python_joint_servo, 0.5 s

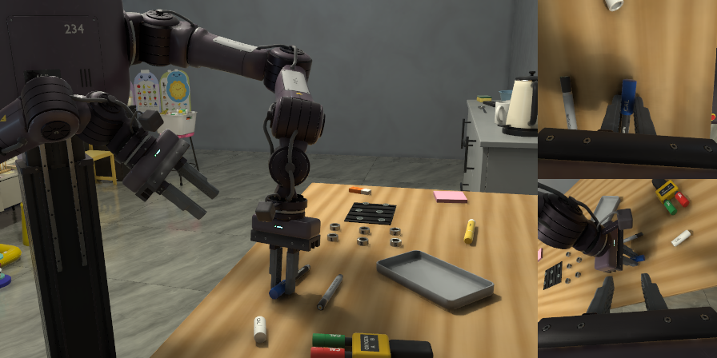R joints 38 13 -46 105 -64 -44 -74, 473 137 932, 35 65 -68, 49 -74 -45, 38. L joints 69 48 -84 82 -70 -9 -121, 528 250 774, 7 -12 -99, -88 -48 0, 17. Torso joints 696. Camera 1213 -183 1178, -83 50 -26, 52 85 -3
right.servo_j([0.667, 0.226, -0.808, 1.827, -1.117, -0.760, -1.297])
right.gripper.move(0.038)
left.servo_j([1.196, 0.837, -1.472, 1.427, -1.225, -0.149, -2.109])
left.gripper.move(0.017)
torso.move(0.696)

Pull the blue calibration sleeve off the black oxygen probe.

right.servo_j([0.667, 0.226, -0.809, 1.829, -1.118, -0.761, -1.296])
left.servo_j([1.222, 0.902, -1.391, 1.503, -1.281, -0.086, -1.948])
left.gripper.move(0.000)
